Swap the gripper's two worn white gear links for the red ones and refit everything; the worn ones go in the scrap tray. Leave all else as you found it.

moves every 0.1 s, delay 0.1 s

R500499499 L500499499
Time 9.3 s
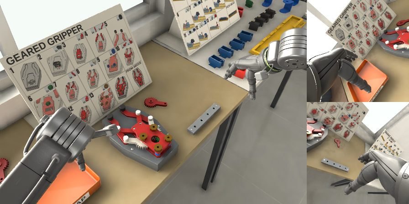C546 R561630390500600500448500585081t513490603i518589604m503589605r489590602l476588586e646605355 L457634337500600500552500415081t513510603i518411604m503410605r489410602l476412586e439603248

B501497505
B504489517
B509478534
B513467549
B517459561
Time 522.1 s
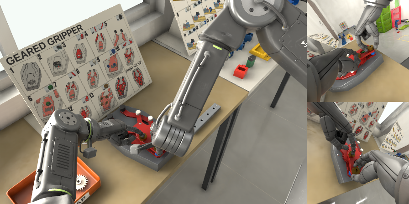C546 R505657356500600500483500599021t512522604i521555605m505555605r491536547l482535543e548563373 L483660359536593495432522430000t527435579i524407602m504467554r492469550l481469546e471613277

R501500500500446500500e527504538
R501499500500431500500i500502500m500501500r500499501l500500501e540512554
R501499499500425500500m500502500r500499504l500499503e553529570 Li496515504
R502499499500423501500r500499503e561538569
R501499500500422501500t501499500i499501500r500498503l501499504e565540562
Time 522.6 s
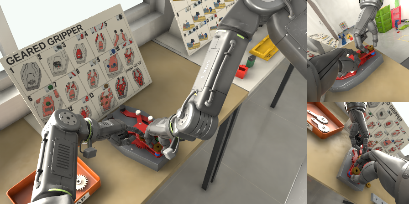C546 R505657356502600500414502551025t512521604i521558605m505558605r492535550l482534546e563569393 L484660359536593495432522430000t527435579i524408602m504467554r492469550l481469546e471613277

R502500501499422501500r500498503l501499503e557530544
R501500500499425501500l500499503
R500499500498438502500r500500502 Li497514503
R498497500498454503500e495468483
R496497501499466503500
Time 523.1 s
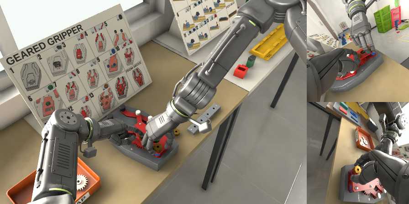C546 R506658356502600500411502455026t513520604i520559605m505559605r492533554l482532549e575569400 L484660359536593495432522430000t527435579i524408602m504467554r492469550l481469546e471614277

R496497501500472503500m501500500r500501501l501500501
R498499500500472502500e516552527
R500500500499463500500
R502500501499449499500r500500501
R502500501499436500500
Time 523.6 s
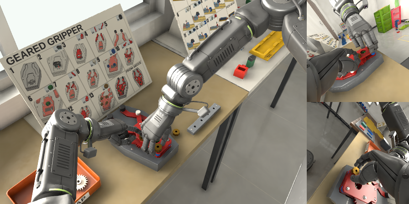C546 R505657357501600502444502417026t513520604i520559605m506559605r492534555l482532550e578585407 L484660359536593495432522430000t527435579i524408602m504467554r492469550l481469546e471614277

R501500499499427500500e468545493
R500500498498423500500e453528481
R500500497499421500500e443504470
R500499497499434500500e448488468
R500499498499457500500 Li496513504
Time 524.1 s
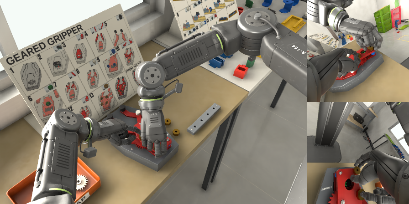C546 R505658357500600500533500406026t513520604i520559605m506559605r492534555l482532550e562595400 L484660359536593495432522430000t527435579i524408602m504467554r492469550l481469546e471613277

hold
hold
hold
hold
R500500500501502500500t500502500i500497500m500497500
R500500500501504500500t500505500i500495500m500495500
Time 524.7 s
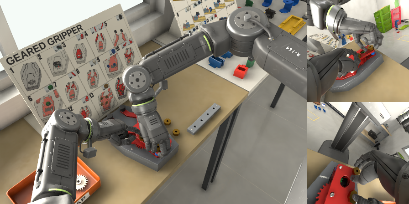C546 R505658356500600499549499413026t513520604i520559605m506559605r492534555l482532550e558593397 L483660359536593495432522430000t527435579i524408602m504467554r492469550l481469546e471613277

R500500500501507500500i500495500m500495500
R500499500501513500500t500501500i500499500m500499500 Li496513503
R500500500500532500500t500505499i500498499m499498499r500500499l500500499e521494513
R500500500500552500500t501510497i499496498m499496498r500500497l500500498
R501500500500568500500t501511497i499495499m500495498l501500498e545480522
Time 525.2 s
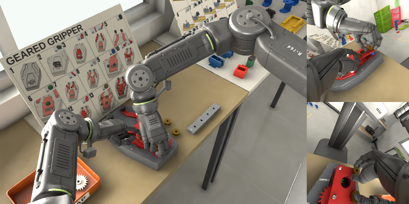C546 R505658356500600501530501404018t512524604i520554605m505555605r492534555l482532550e564591401 L483660359536593495432522430000t527435579i524408602m504467554r492469550l481469546e471613277

R501499500500575501500t502511497i499495499m500495498r500500498l501500498
R501499500500578501500r500500498l501500498
R500499498499575502500i499494498m500494498r500500498l500500498 Li497513503
R500498498498558502500r500500498l500500498
R500498499498539502500e488442468
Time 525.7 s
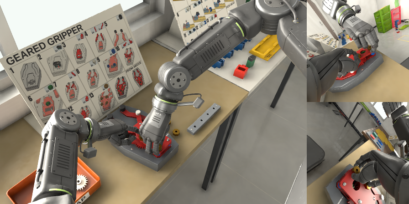C546 R505658357501600503434503425016t513525604i520554605m505554604r492533551l483533547e574572401 L484660359536593495432522430000t527435579i524408602m504467554r492469550l481469546e471614277

R501498500498524501500i500496499m500496499r500500498l500500498e489462474
R502499500499518500500e493480485
R502499498499515500500
R501499498500515500500i499495499m499495498r500501499l500501499
R500499499500516500500
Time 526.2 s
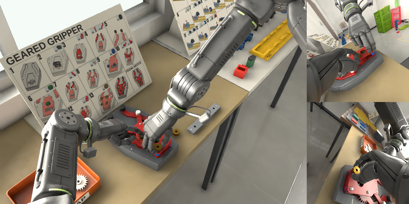C546 R505658357501600500413501451016t512525604i520554605m506555605r492533549l482533544e573565397 L483660359536593495432522430000t527435579i524408602m504467554r492469550l481469546e471613277

R500499500500516501500
R500499499500516501500
R500499499500517501500t503510497r499501499l500501499 Li496514504
R500500499501531500500
R500500499500550500500 Li496513504
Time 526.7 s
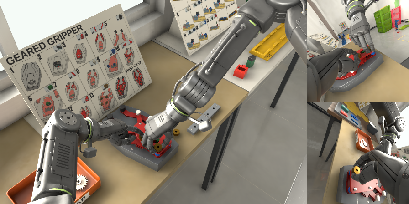C546 R505658356500600500404500472016t512525604i520554605m505554605r492535548l482534543e577575404 L484660359536593495432522430000t527435579i524408602m504467554r492469550l481469546e471613277

R500500499500566500500e473528497
R500499499500574501500i499494498r500501499l500501500e455508480
R500499499501577501500e439479457
R500499499502578500500e433457435
R500499500502578500500e437450422
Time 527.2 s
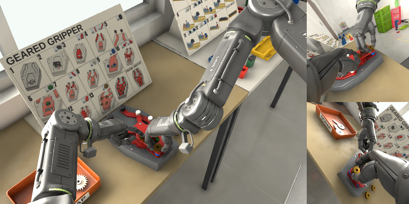C546 R505658356501600498425502567016t512525604i520553605m505554605r491536547l481535543e561575395 L484660359536593495432522430000t527435579i524408602m504467554r492469550l481469546e471613277

R500499500503577500500e447454416
R500498500502560500500e464468433
R501498500502536500500
Li497513503
R501499500t504511497i499496499
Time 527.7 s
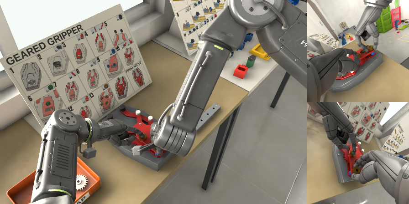C546 R505658356500600500488500599016t512525604i520553605m505554605r491536547l481535543e547563372 L483660358536593495432522430000t527435579i524407602m504467554r492469550l481469546e471614277

hold
hold
R500499500500499500500t501507498i500497499m500497499
R500499500500497500500t500501500i500499500m500499500
R500499500500493500500t500499500i500501500m500501500 Li497514504
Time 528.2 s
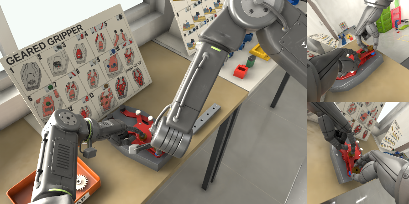C546 R505658356500600500489500599017t513524604i520554605m505554605r491536547l481535543e547563371 L483660359536593495432522430000t527435579i524407602m504467554r492469550l481469546e471613277

R500499500500487500500t500499500i500501500m500502500
R501499500500468500500t500498500i500502500m500502500
R501499500500448500500i500502500m500502500e526504538
R501499500500432500500e539511554
R502499499499425500500e552528570
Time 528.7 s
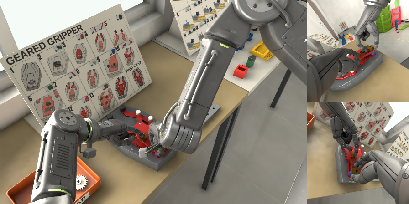C546 R505657356501600500444500583023t513521604i520557605m505556605r491536547l481535543e553563380 L483660358536593495432522430000t527435579i524407602m504467554r492469550l481469546e471613277

R502499499499423500500i500501500m500502500r500500503l501498502e562540573
R502499500500423500500t500499500i500501500r500499503l500499502e565545566
R502500501500424501500i500501500r500497504l500498504e559538550
R501500502499426501500i500501500r500499504l500500503e542518528 Li497514503
R501499501499436502500
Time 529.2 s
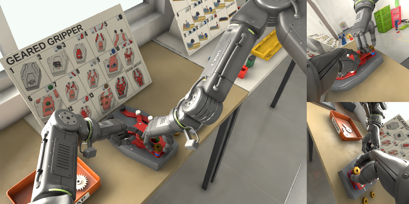C546 R506658356503600501400503502025t513521604i520558605m505558605r491534551l481533546e575576403 L483660359536593495432522430000t527435579i524408602m504467554r492469550l481469546e471613277

R498498501498448503500r500501503l501500501e505483495
R497497500498458503500r500500502l500500501
R496497500499462502500m501499500l500500501
R498498500499456501500r500500501l500500501
R500500500499444500500r500500501e498562516
